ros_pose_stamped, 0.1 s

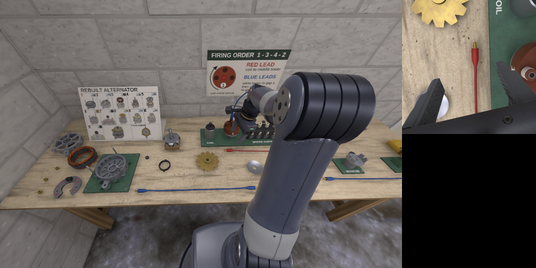R 502 -36 152, 6 19 -98, 97 21 10, 68. Base. Head -2 46. Camera 21 150 663, 69 -3 -72, -4 -100 0
pose: {position: {x: 0.5015, y: -0.0355, z: 0.1520}, orientation: {x: -0.622, y: -0.777, z: -0.092, w: 0.035}}
gripper: {position: 0.0684}
base: {forward: 0.0000, left: 0.0000, turn_left: 0.000}
head: {pan: -0.039, tilt: 0.802}

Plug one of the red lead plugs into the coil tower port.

pose: {position: {x: 0.4983, y: -0.0359, z: 0.1185}, orientation: {x: -0.649, y: -0.727, z: -0.168, w: 0.146}}
gripper: {position: 0.0704}
base: {forward: -0.0001, left: 0.0000, turn_left: 0.000}
